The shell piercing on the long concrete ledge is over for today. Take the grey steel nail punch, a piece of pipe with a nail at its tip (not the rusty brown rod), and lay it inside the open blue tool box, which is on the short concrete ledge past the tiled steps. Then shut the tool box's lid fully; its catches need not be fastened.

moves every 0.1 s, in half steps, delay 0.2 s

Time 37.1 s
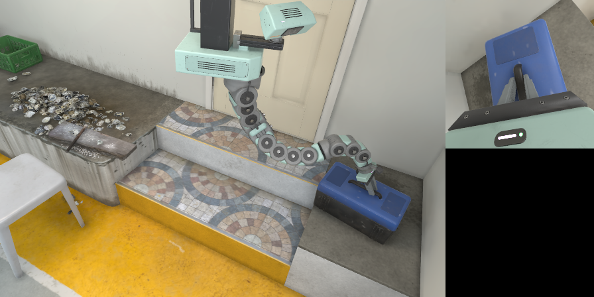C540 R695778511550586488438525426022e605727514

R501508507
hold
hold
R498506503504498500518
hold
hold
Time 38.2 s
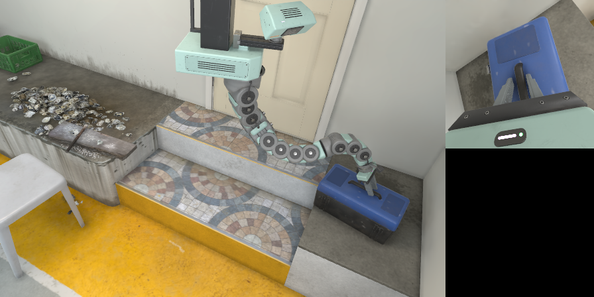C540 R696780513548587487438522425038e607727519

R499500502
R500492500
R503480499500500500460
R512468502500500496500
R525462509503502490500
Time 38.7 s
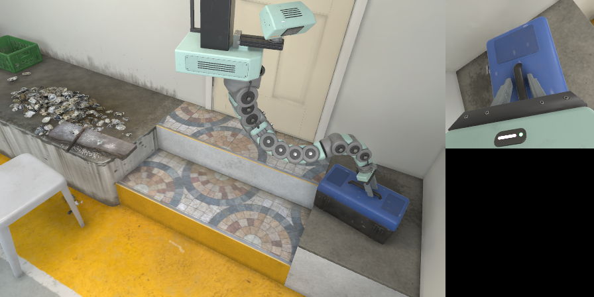C540 R696780512548587487438523425040e607726518

R553472521507504483500
R577486534509504475500
R586504551504502477500
R583516565500500484500
R580522570497500489500
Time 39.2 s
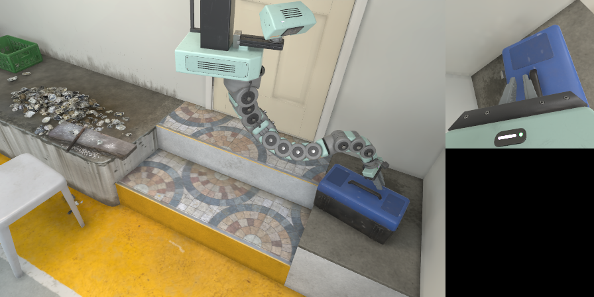C540 R707772516557582490440533427014e611725522

R575528567496500491500
R560538552489494496500
R546552537482486504500
R534552521478484506500
R527546513480486507500e550458533
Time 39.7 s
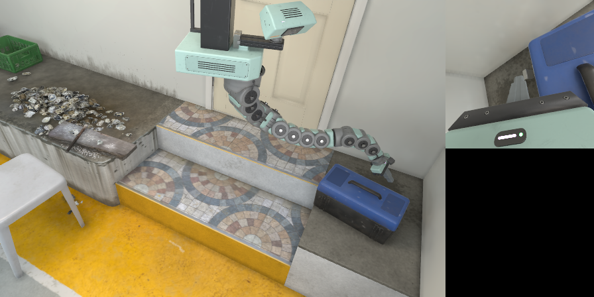C540 R727779532564576489444536425000e624722544

R516544504488490505500e543470506
R514536496495494502500e529490484
R509532492e520504472
R508522493e514500467
Re510496478
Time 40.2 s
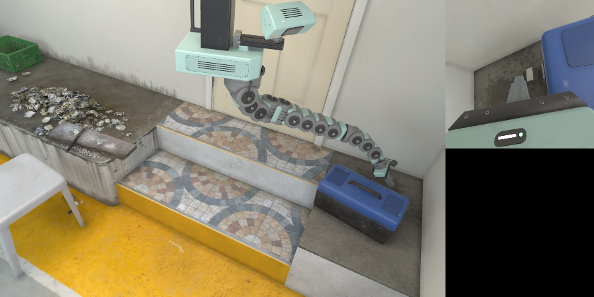C540 R734791535562577485451523416000e636714551

hold
hold
hold
hold
hold
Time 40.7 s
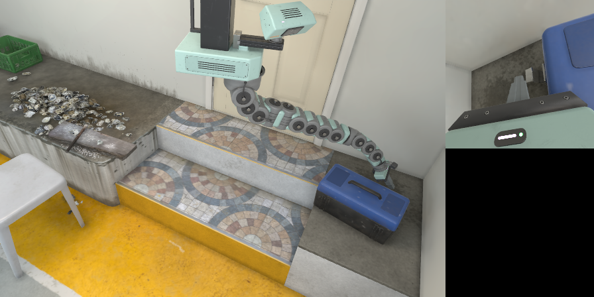C540 R735794534562577485451523416000e638714547

R495502493500502500500e487522502
R491498488e478538502
R485494487502502505500e483526493
R482492483501502507500e492510493
R480496479501502507500e490514490
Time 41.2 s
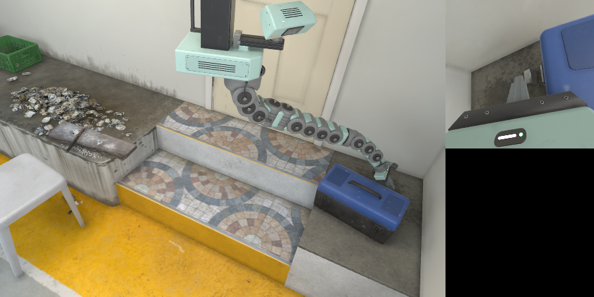C540 R734794533562577485451523416000e636718547

R480500479
R478502478
R480506482
R485508494
R486508508
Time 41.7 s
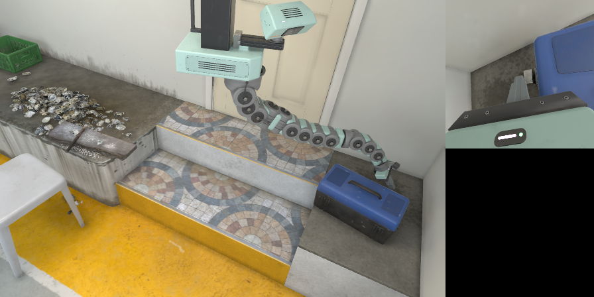C540 R732790530559579486450523417000e633722544

R476506530
R461504554
R448496567503502504500
R441492568503502504500
R431496569504502505500
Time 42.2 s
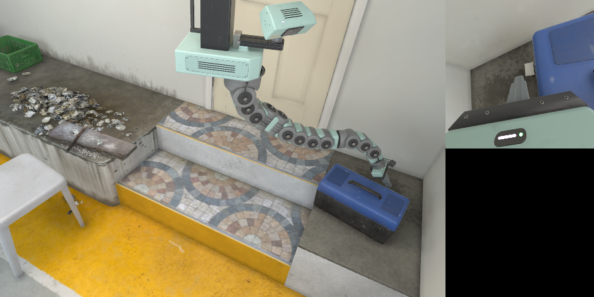C540 R727790535558580485449522417000e628728547

R426500575504504505500
R426500575503504506500
R432496572503502506500
R439502560503502504500
R447510548503502504500
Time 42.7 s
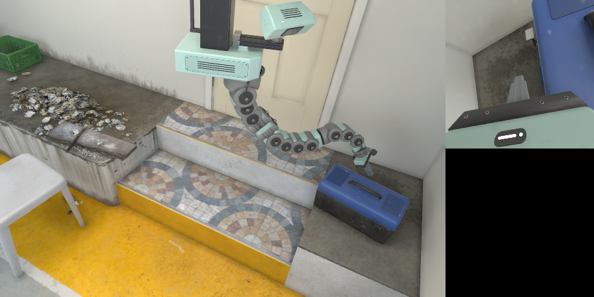C540 R709788554555582487446523419000e614738556

R460520539
R467528530
R471524516
R473516503
R479504493
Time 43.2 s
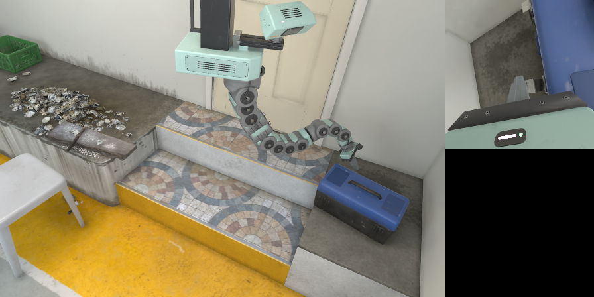C540 R696792566553584488445523420000e604744563

R480496486
R478496483498500503500
R479500481
R484500479
R487500479
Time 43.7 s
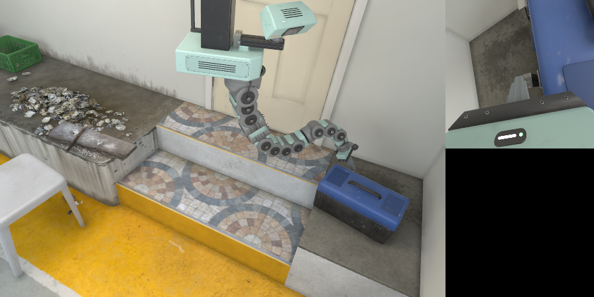C540 R691792565554584488445523419000e600747562

R487504481
hold
hold
R494510490
hold
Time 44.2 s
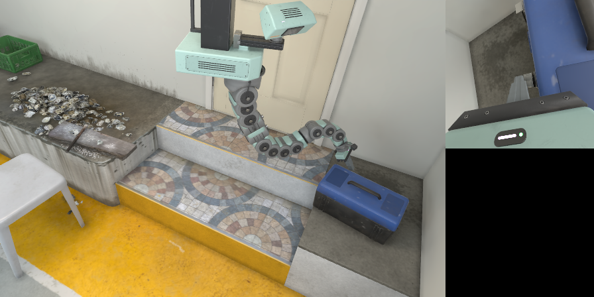C540 R689790563554583488446524419000e599747560

R495508493
R497504498
R502496508499502502540
R511482522503500499540
R524466527508498493540
R538456519516498484540
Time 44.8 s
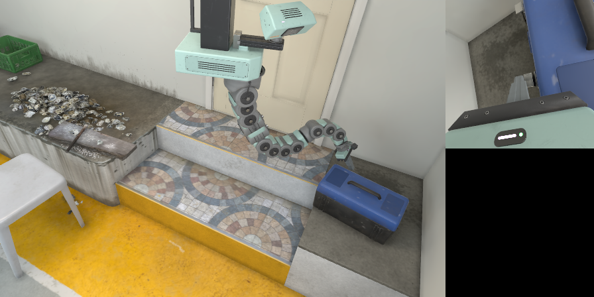C540 R689789564553584487445523420000e600746561

R539450508520498481540
R534442505519498483540
R527434506515498486540
R517434503507500492540
R504446500501500498540
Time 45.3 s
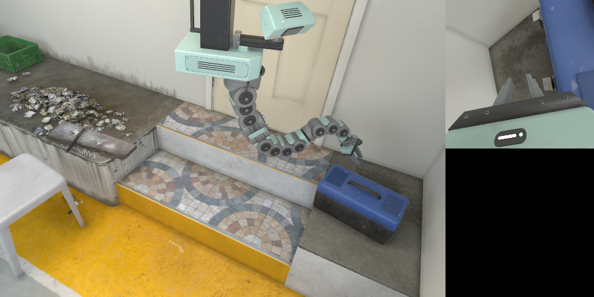C540 R698776568564577500450541423039e602743560

R502462501500500500540
R497482501500500500540
R498494499500500500540
hold
hold
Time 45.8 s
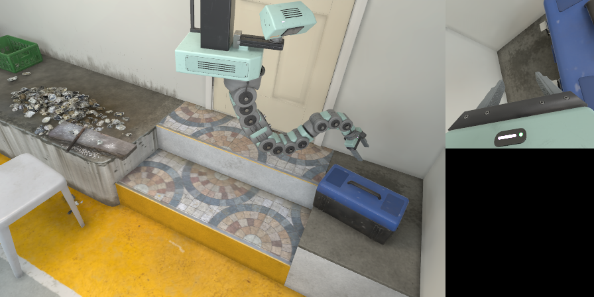C540 R699765568565576501451543424084e604738560

hold
R499506502498500503500
R500512504496500507500
R501518510496500511500
R504526514493502517500
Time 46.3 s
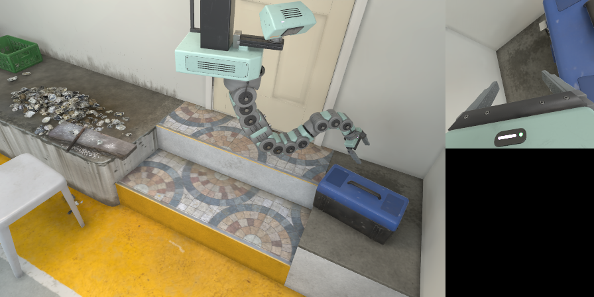C540 R699766568564577500451542424110e605738560

R505536516489502524500
R503546520486502529500
R502548522485502531500
R500546521485504531500
R500544521488504530500
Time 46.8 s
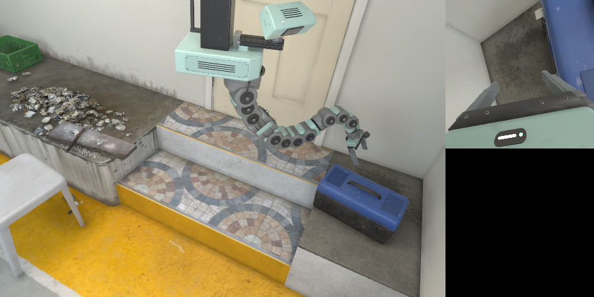C540 R700776573548588492443524421110e613732566

R499540518489502528500
R497538510491500520500
R495540504493500512500
R490546497
R494538494
